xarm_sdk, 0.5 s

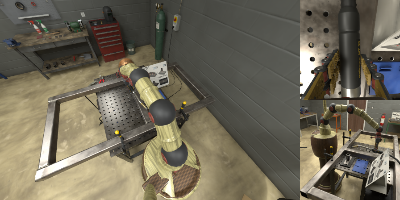R 776 -127 135, 1 -13 -99, -8 -99 13, 43. Base. Camera 44 145 977, 47 -34 -81, -58 -81 0
arm.set_servo_cartesian([776.3, -126.7, 135.5, 172.8, -1.3, -4.6])
arm.set_gripper_position(277)
base.move(0.0, 0.0, 0.0)

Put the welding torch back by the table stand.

arm.set_servo_cartesian([764.3, -24.3, 124.7, 159.1, -2.9, -15.3])
arm.set_gripper_position(165)
base.move(0.1, 0.0, 0.0)
